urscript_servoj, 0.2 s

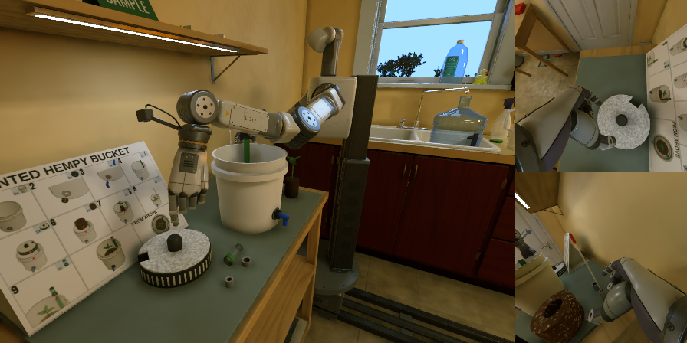R joints 42 35 -68 121 31 -29 88, 427 101 166, -18 87 -46, 95 28 16, 55, tips 15 -1 125, 15 94 125, 6 44 74, -10 40 66, -21 39 59. L joints 58 67 -14 39 38 -90 64, 467 790 188, 27 -33 -91, 18 -91 38, 46, tips 16 -5 125, 15 -89 126, 6 -44 74, -10 -40 66, -22 -39 60. Torso joints 705. Base. Camera 233 1277 456, 11 -93 -34, -99 -11 1
servoj([0.7401, 0.6126, -1.1905, 2.1182, 0.5340, -0.5067, 1.5336]) # right
rq_move(109) # right
set_thumb([0.015, -0.001, 0.125]) # right
set_index([0.015, 0.094, 0.125]) # right
set_middle([0.006, 0.044, 0.074]) # right
set_ring([-0.010, 0.040, 0.066]) # right
set_little([-0.021, 0.039, 0.059]) # right
servoj([1.0044, 1.1631, -0.2515, 0.6885, 0.6590, -1.5728, 1.1124]) # left
rq_move(133) # left
set_thumb([0.016, -0.005, 0.125]) # left
set_index([0.015, -0.089, 0.126]) # left
set_middle([0.006, -0.044, 0.074]) # left
set_ring([-0.010, -0.040, 0.066]) # left
set_little([-0.022, -0.039, 0.060]) # left
set_torso([0.705])
set_base([0.000, 0.000, 0.0000])

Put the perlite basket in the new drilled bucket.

servoj([0.7408, 0.6133, -1.1911, 2.1174, 0.5355, -0.5051, 1.5330]) # right
set_index([0.015, 0.093, 0.125]) # right
servoj([1.1037, 1.0792, -0.3253, 0.5672, 0.5305, -1.5728, 1.2511]) # left
rq_move(134) # left
set_thumb([0.015, -0.005, 0.125]) # left
set_middle([0.006, -0.044, 0.075]) # left
set_ring([-0.010, -0.040, 0.067]) # left
set_little([-0.021, -0.039, 0.060]) # left
set_base([0.000, 0.000, 0.0001])
